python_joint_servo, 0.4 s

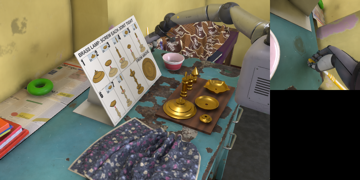R joints 98 45 51 52 142 35 120, 651 -328 30, 13 -17 -98, 78 63 -1, 6, tips 12 28 105, 18 47 106, 3 47 106, -10 41 102. Torso joints 676. Base. Camera -31 905 734, 44 -71 -55, -85 -53 1
arm.servo_j([1.718, 0.787, 0.886, 0.909, 2.475, 0.614, 2.103])
arm.gripper.move(0.006)
arm.move_thumb(0.012, 0.028, 0.105)
arm.move_index(0.018, 0.047, 0.106)
arm.move_middle(0.003, 0.047, 0.106)
arm.move_ring(-0.010, 0.041, 0.102)
torso.move(0.676)
base.move(0.000, 0.000, 0.000)

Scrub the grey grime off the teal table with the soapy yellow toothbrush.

arm.servo_j([1.701, 0.784, 0.891, 0.907, 2.485, 0.599, 2.110])
arm.gripper.move(0.000)
arm.move_thumb(0.013, 0.049, 0.097)
arm.move_index(0.017, 0.035, 0.101)
arm.move_middle(0.003, 0.040, 0.103)
arm.move_ring(-0.010, 0.039, 0.101)
